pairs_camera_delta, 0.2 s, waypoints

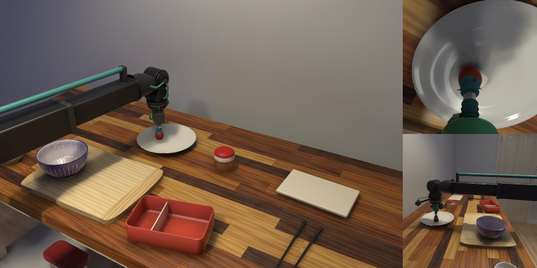R -143 -5 1336, 1 87 49, 97 -12 20, 0. Camera 676, -1 -87 -49

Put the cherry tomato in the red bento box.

position x=+0 y=-1 z=+0
